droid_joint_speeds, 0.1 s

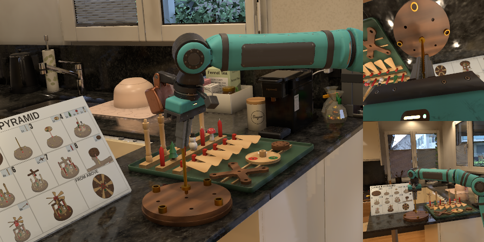R joints -30 6 81 -8 84 42, 668 319 1085, 21 -5 -98, 20 98 0, 8. Camera 111 1480 1469, 42 -87 -25, -91 -41 -8

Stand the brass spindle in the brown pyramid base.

[0.00, 0.00, 0.05, 0.00, -0.05, 0.01, 1.00]
